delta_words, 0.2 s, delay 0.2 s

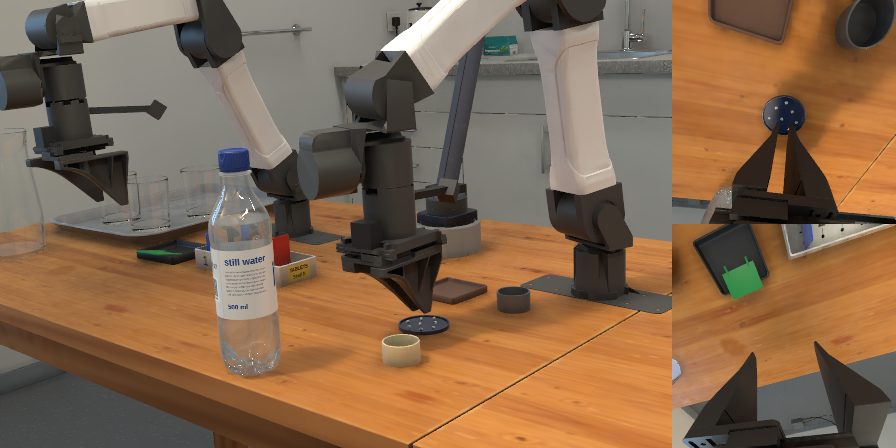R -344 224 1313, 4 100 -2, 65 -4 -76, 75. L 77 320 1010, 1 100 0, 72 -1 -69, 14. Camera 1092, -1 21 98, 100 7 0

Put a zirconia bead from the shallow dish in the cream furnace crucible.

L down 4 open 1
